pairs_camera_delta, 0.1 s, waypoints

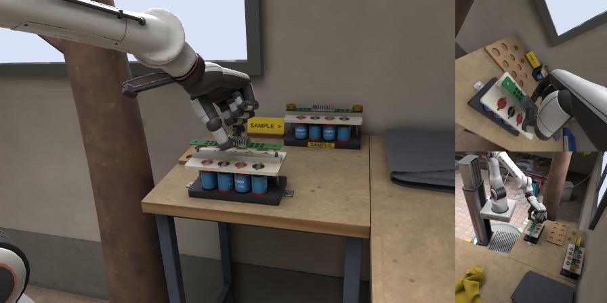R 23 -16 859, 46 86 24, 32 -40 86, 8, tips 25 46 154, 25 85 156, 9 64 89, -15 61 80, -31 60 73. Base. Camera 438, -7 -92 -39

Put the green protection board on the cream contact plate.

position x=+0 y=+0 z=+0 rotation rx=+0.2 ry=+0.0 rz=+0.5 grip=-8 thumb thumb_x=+1 thumb_y=+7 thumb_z=-3 index index_x=+1 index_y=-8 index_z=-3 middle middle_x=+0 middle_y=+0 middle_z=+0 ring ring_x=+0 ring_y=+0 ring_z=+0 little little_x=+1 little_y=-1 little_z=+1 | base forward=+0 left=+0 turn_left=+0.0
